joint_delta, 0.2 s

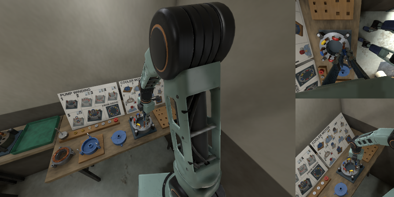R joints -29 20 -14 120 8 40 66, 417 122 132, 0 1 -100, -82 -57 -1, 11. Torso joints 424. Base. Camera 4 131 695, 74 -4 -67, -5 -100 0

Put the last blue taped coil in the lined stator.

R502507502503503490497496 B500500500
